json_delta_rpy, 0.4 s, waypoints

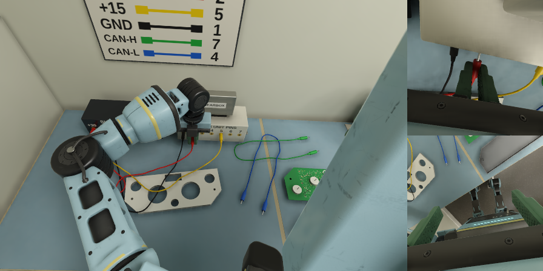R 364 29 439, 0 0 -100, 0 -100 0, 110. L 529 392 57, 0 -1 -100, 35 -94 1, 10. Base. Camera 118 225 662, 58 18 -79, 36 -93 5

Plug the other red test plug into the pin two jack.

{"right": {"position": {"x": -0.1, "y": -0.1, "z": -0.3}}, "left": {"position": {"x": 3.4, "y": 2.5, "z": -4.5}, "rotation": {"roll": 0.0, "pitch": -0.4, "yaw": 0.0}, "grip": 0.00}, "base": {"forward": 0.0, "left": -0.1, "turn_left": 0.0}}
